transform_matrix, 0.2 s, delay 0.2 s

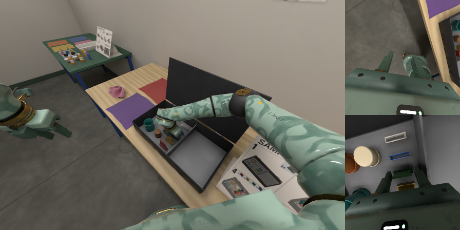R 484 -106 46, 17 -26 -95, -82 -57 0, 58. L 431 335 261, 17 -2 -99, -8 -100 0, 50. Base. Head -12 48. Camera 129 -16 614, 65 -14 -74, -21 -98 0
right matrix: 0.539 -0.824 0.172 0.484 -0.784 -0.566 -0.255 -0.106 0.307 0.003 -0.952 0.046; gripper: 0.058
left matrix: 0.982 -0.080 0.169 0.431 -0.079 -0.997 -0.016 0.335 0.169 0.002 -0.986 0.261; gripper: 0.050
base: 0.000 0.000 0.000
head: -0.209 0.838

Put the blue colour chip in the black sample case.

right matrix: 0.539 -0.824 0.171 0.485 -0.784 -0.566 -0.255 -0.105 0.307 0.003 -0.952 0.056
